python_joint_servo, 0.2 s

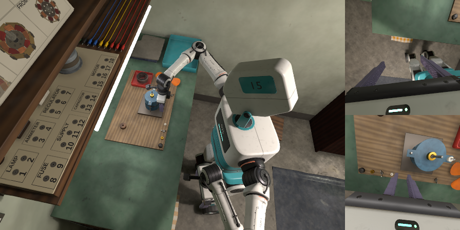R joints 110 65 -111 114 -84 85 -118, 409 -313 973, 0 -1 -100, -27 -96 1, 32. L joints 114 67 -83 138 118 -101 75, 272 240 1080, 0 0 -100, 0 -100 0, 128. Torso joints 387. Base. Camera 484 462 2103, -10 -53 -84, -99 9 6
right.servo_j([1.928, 1.141, -1.931, 1.990, -1.458, 1.488, -2.054])
right.gripper.move(0.032)
left.servo_j([1.986, 1.161, -1.457, 2.408, 2.057, -1.769, 1.307])
left.gripper.move(0.128)
torso.move(0.387)
base.move(0.000, 0.000, 0.000)

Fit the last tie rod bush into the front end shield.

right.servo_j([1.846, 1.081, -1.965, 2.052, -1.527, 1.381, -1.932])
left.servo_j([1.985, 1.162, -1.457, 2.409, 2.055, -1.768, 1.306])
